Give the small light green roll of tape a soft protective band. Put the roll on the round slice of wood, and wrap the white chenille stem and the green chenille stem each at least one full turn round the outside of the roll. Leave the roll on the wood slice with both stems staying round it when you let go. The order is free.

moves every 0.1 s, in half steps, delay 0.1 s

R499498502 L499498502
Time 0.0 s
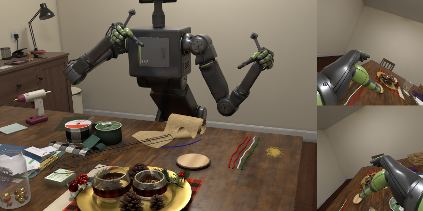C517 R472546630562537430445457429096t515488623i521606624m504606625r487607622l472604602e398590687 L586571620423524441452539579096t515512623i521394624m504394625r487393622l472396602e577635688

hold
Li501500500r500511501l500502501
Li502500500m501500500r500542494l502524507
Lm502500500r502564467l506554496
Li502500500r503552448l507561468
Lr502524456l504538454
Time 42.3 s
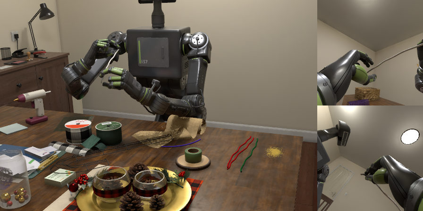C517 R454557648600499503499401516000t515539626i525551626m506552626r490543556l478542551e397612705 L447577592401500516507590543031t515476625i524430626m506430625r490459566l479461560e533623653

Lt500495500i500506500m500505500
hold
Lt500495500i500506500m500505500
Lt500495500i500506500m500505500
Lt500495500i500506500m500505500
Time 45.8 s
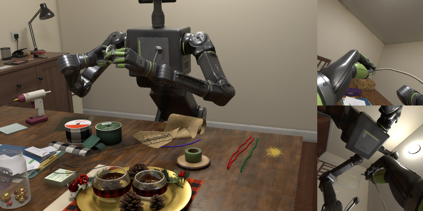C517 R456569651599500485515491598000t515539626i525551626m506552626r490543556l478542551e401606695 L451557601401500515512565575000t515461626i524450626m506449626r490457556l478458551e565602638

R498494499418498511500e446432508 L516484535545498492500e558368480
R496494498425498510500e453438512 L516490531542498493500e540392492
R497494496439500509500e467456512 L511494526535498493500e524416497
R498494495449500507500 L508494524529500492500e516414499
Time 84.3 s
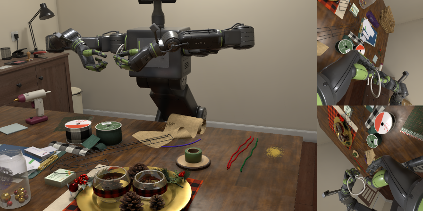C517 R440567642591494459492594467012t515533624i524561625m506560625r490540566l478539560e366561737 L457564625413500550536432564000t515463626i524451625m507450627r490460562l479461557e582548636

R491498509
R498498504
hold
hold
R502496501520500492500t500494500i500506500m500506500e502488488 L505506496478506500500
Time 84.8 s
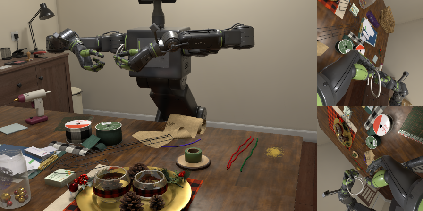C517 R438567643591494459492594467012t515533624i524561625m506560625r490540566l478539560e366562739 L457564625413500550536432564000t515463626i524451625m507450627r490460562l479461557e582548636

R501494503542498484500t500491500i500508500m500508500 L507516490453512500500
R499494502559496477500 L513526480436514498500
R501494503570494473500m500504500 L517532471425516497500
R501492503576494472500 L522536462418516493500
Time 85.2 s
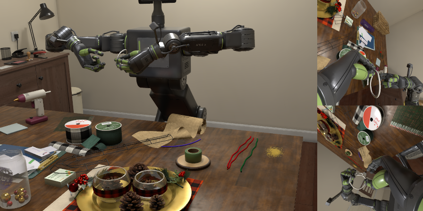C517 R437567643591496459505600501028t515525624i524568625m506568625r490540566l478539560e367559731 L459569622418521553542459581000t515463626i524451625m507450626r490460562l479461557e583552636

R500492504578494471500e514486442 L526538455415514490500e509508505
R500492504579494469500e517490446 L532540447414510487500e514500507
R498492504579496469500 L539542439416506483500
R498496504579496469500 L544542433419504478500
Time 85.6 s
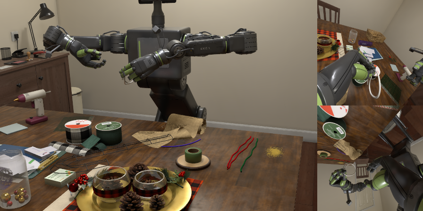C517 R437565643592499461523583551029t515525624i524569625m506569625r490540566l478539560e369557722 L464578612426554539549504587000t515463626i524451625m507450626r490460562l479461557e585553637

R500496504579498469500 L551542428419502474500
R500494504577498468500 L558540427422498468500
R500494504578500466500e509518478 L564536425426496464500
R498494504578500466500 L569532428434496463500
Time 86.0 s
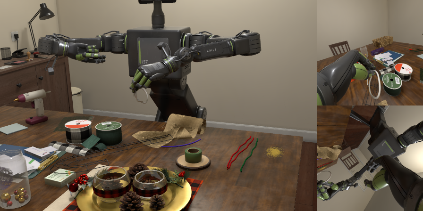C517 R436565644593500463535532588029t515525624i524569625m506569625r490540566l478539560e373560713 L476589594440580499556543571000t515463626i524451625m507450627r490460562l479461557e589556639

R498494504577500468500 L573528430437494460500
R497494505580500467500 L578526432441492458500
R497494505578500466500 L582520437444490455500e521508516
R497494505578500466500e491518522 L588516440448488453500
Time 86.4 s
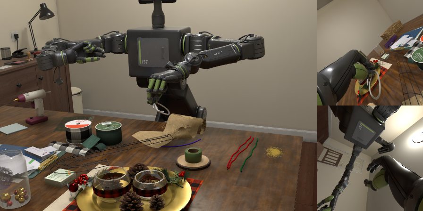C517 R436564644593500463535467588029t515525624i524569625m506569625r490540566l478539560e373566712 L493596577466584457569553549000t515463626i524451625m507450626r490460562l479461557e594560642

R497494505577500468500 L588514444452488450500
R497492505575500469500 L579528444459490454500
R498496504575500469500 L560544446466490462500
R498496504567502472500 L527560453477494479500
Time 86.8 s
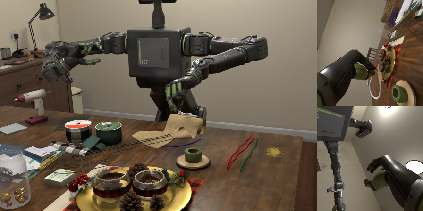C517 R435563645593500463521417552029t515525624i524569625m506569625r490540566l478539560e371569718 L513600562499569427583541538000t515463626i524451625m507450626r490460562l479461557e598562644

R498496504558502476500e488500541 L498572465489498494500
R498496504547500479500 L488568480496500500500
R498496504537500485500 L489554490
R500498504522500493500 L496530495
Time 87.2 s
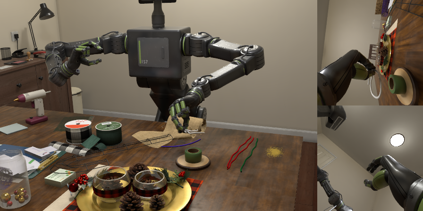C517 R435562645593500463502400506029t515525624i524569625m506569625r490540566l478539560e368570728 L515616553507560420586537536000t515463626i524451625m507450626r490460562l479461557e592573641

R500496504 L497508501
hold
hold
R501498503498500499500
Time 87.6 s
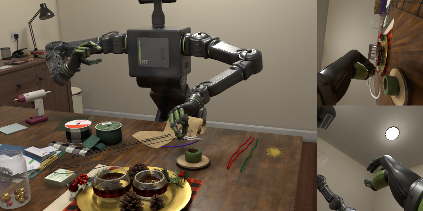C517 R435562645593500463500400500029t515525624i524569625m506569625r490540566l478539560e367570729 L515619553507560420586538535000t515463626i524451625m507450626r490460562l479461557e592574641

hold
L501494503
hold
L502496501
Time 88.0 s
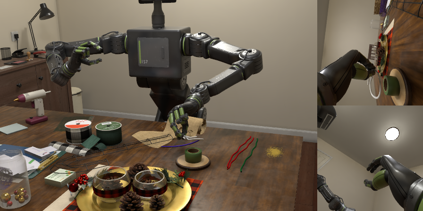C517 R435562645593500463500400500029t515525624i524569625m506569625r490540566l478539560e367570729 L514619553507560420586538535000t515463626i524451625m507450626r490460562l479461557e592574641

hold
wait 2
L503502499503502508500
L507506499503504515500
L510512498506506519500
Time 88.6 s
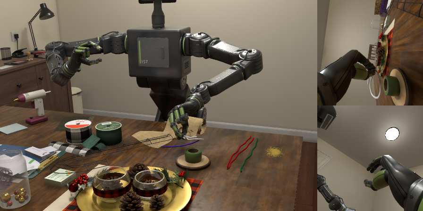C517 R435562645593500463500400500029t515525624i524569625m506569625r490540566l478539560e367570729 L515619553505561421585539535000t515463626i524451625m507450626r490460562l479461557e592574641

L511516497508508520500
L508522497509506514500
L501524498506502505500
R499498502 L489514494506500501500
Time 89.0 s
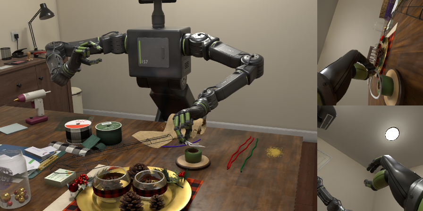C517 R435562645593500463500400500029t515525624i524569625m506569625r490540566l478539560e367570729 L516623552493565424581548534000t515463626i524451625m507450627r490460562l479461557e594579643

L484506492
L485500490503502499500
L488500494504502497500
hold
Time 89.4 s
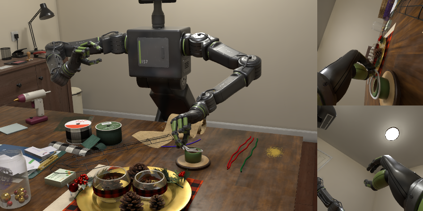C517 R435562645593500463500400500029t515525624i524569625m506569625r490540566l478539560e367570729 L514626550493568427581547535000t515463626i524451625m507450627r490460562l479461557e591580641

hold
hold
hold
L496502500505500496500
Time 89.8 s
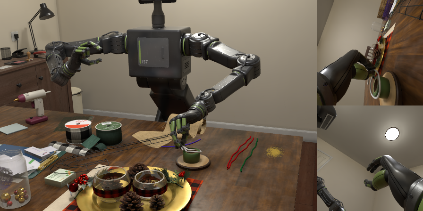C517 R435562645593500463500400500029t515525624i524569625m506569625r490540566l478539560e367570729 L513626550493569428582546535000t515463626i524451625m507450627r490460562l479461557e590579640

L494504499511500492500
L493504496513500489500
L496508495514500487500
L495508497516500486500
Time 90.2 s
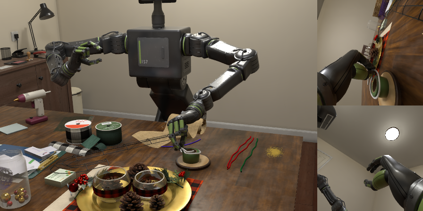C517 R435562645593500463500400500029t515525624i524569625m506569625r490540566l478539560e367570729 L512628549498574433584537539000t515463626i524451625m507450626r490460562l479461557e587573637

L495508497518500487500
L495508497515500488500
L498506499512500490500
L500500500507500495500
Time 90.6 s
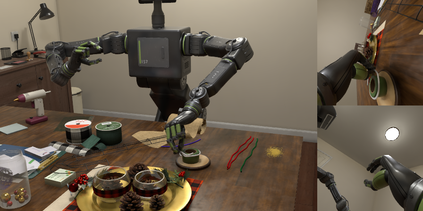C517 R435562645593500463500400500029t515525624i524569625m506569625r490540566l478539560e367570729 L511630548505581442587524542000t515463626i524451625m507450626r490460562l479461557e578561632

L502498501
hold
hold
hold
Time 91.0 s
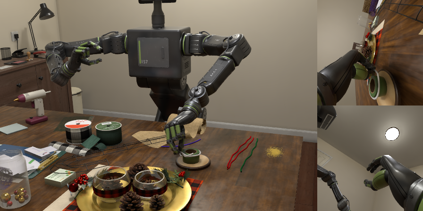C517 R435562645593500463500400500029t515525624i524569625m506569625r490540566l478539560e367570729 L511631548506583444588522543000t515463626i524451625m507450626r490460562l479461557e575557631

hold
L501500503
hold
hold
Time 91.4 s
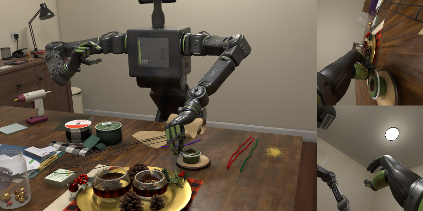C517 R435562645593500463500400500029t515525624i524569625m506569625r490540566l478539560e367570729 L512631548506583444588522543000t515463626i524451625m507450626r490460562l479461557e575557631

hold
Lt500494498i499502499m499502498
L500498500t500498499i500496501m500497499r500500502l500500501
Lt500503499i499495499m500491499l500500502
Lt500504499i501488500m500490499r500500502
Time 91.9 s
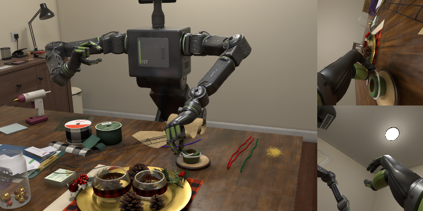C517 R435562645593500463500400500029t515525624i524569625m506569625r490540566l478539560e367570729 L512631548506583444588522543000t515463625i524451625m506449626r490460563l479461557e575558631

Lt500505499i499491499m500492500r500500502l500500502
Li500491500r500500502
Lt500503499
Lt501502500i501499501
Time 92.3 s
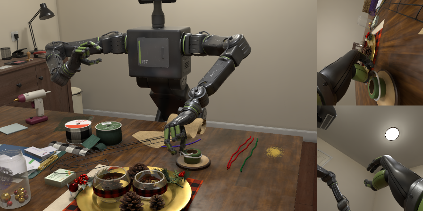C517 R435562645593500463500400500029t515525624i524569625m506569625r490540566l478539560e367570729 L511631548506583444588522543013t515467624i523440625m507439625r490460565l478461559e575558631

hold
L499496502
hold
L499496502
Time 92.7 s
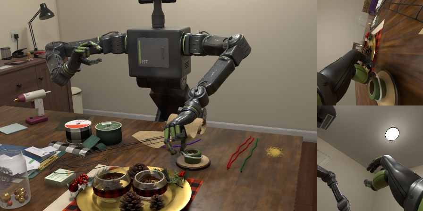C517 R435562645593500463500400500029t515525624i524569625m506569625r490540566l478539560e367570729 L511631548506583444588522543016t515469624i524439626m507439625r490460566l478461559e575557631

L500494500t500499500
L502492501
L503488504t500498500
L504488505
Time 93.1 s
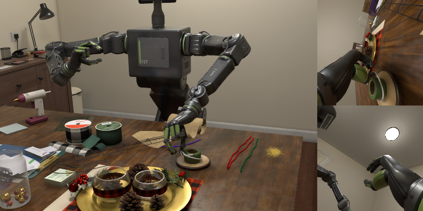C517 R435562645593500463500400500029t515525624i524569625m506569625r490540566l478539560e367570729 L511630548506583444588522543015t515469624i524439626m507439625r490460566l478461559e575557631

L508486506
L510482507t500498501
L511476508
L511474510t500499500
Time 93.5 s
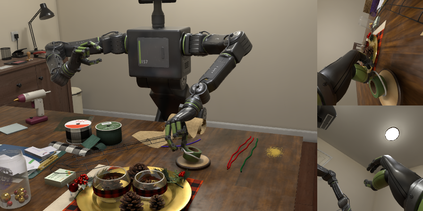C517 R435562645593500463500400500029t515525624i524569625m506569625r490540566l478539560e367570729 L513627549506583444587522543014t515468624i524439626m507439625r490460566l478461559e577554632

L513470509
L513470509
L510476507
Lt500501500
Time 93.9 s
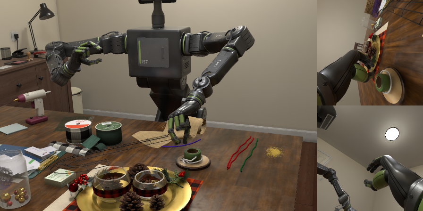C517 R435562645593500463500400500029t515525624i524569625m506569625r490540566l478539560e367570729 L515622550506583444587522543013t515467625i524439626m507439625r490460566l478461559e579549634

L502496501
hold
hold
Lt500501500i500497500m500501500
